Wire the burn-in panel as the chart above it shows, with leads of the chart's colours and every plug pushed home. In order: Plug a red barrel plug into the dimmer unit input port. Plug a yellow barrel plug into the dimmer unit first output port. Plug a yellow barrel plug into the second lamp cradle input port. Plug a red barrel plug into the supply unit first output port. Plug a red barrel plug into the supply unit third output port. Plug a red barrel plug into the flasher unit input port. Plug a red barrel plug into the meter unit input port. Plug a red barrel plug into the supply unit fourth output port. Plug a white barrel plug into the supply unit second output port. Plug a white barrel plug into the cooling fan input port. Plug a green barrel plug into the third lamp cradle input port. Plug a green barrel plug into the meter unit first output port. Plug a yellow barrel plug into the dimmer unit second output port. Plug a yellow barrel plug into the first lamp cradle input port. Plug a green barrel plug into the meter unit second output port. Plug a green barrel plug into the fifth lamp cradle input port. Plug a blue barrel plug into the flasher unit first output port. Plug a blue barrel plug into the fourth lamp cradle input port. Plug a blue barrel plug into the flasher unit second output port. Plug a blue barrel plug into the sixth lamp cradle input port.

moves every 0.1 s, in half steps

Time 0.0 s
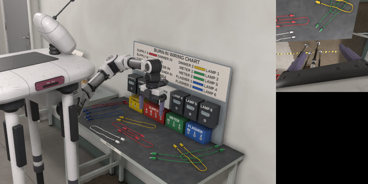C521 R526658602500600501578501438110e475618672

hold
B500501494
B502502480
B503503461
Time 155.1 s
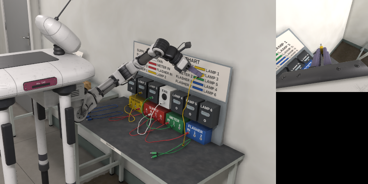C521 R583604601585552502502500400010e493626663

R500362500501498477500e519478459
R500370500500498482500e519472453
R500386500499500492500e522472443
R500408500e513464448
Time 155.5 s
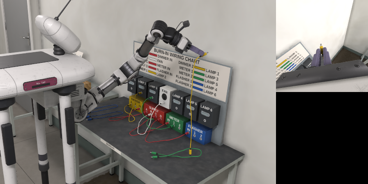C521 R583579602590544502502500400010e497620653

R500432500
R500458500
R500480500
hold
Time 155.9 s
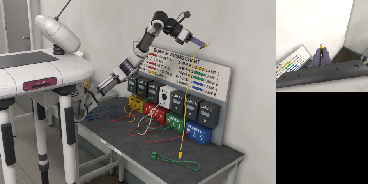C521 R583572602590544502503500400010e497615648

hold
hold
hold
hold
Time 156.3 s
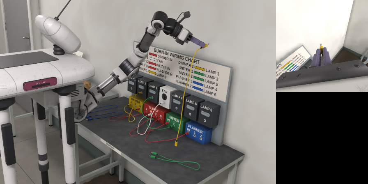C521 R583572602590544502503500400010e497615648

hold
hold
hold
hold
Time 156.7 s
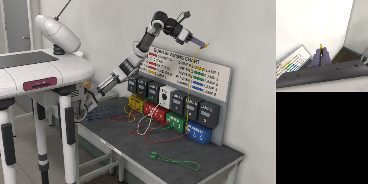C521 R583572602590544502503500400010e497615648

hold
hold
hold
hold
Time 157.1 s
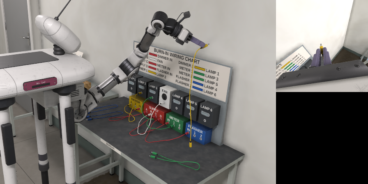C521 R583572602590544502503500400010e497615648

hold
hold
hold
hold
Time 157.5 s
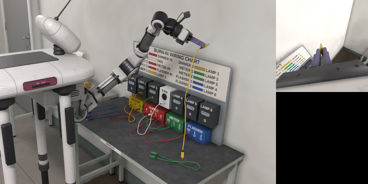C521 R583572602590544502503500400010e497615648

hold
hold
hold
hold
